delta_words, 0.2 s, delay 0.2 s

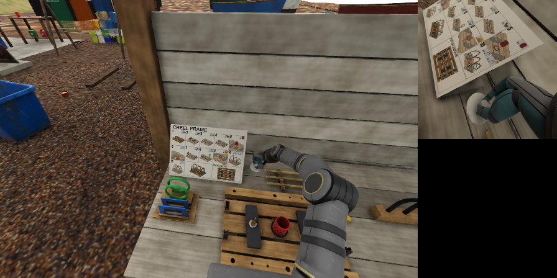R 251 696 598, 0 100 0, -36 0 93, 4, tips 13 27 104, 13 50 105, 5 37 54. Base. Camera 815, 0 65 76, 100 0 0

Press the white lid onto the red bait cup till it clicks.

R up 13 tipaway 0 close 4t503525489i505476488m500500500
